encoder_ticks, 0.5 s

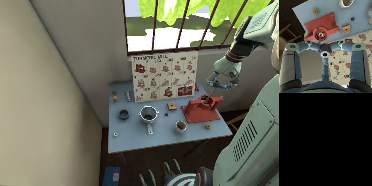R joints 46 5 105 9 63 -79, 297 -293 256, 1 1 -100, 88 48 1, 32, tips 0 -25 132, 21 11 131, -21 12 132. Torso joints 192. Base. Camera 49 183 676, 60 -22 -77, -35 -94 0
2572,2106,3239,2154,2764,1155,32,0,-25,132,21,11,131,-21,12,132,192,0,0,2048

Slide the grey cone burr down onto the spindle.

2597,2141,3208,2152,2763,1151,17,0,-21,130,14,9,128,-14,7,128,192,0,0,2048
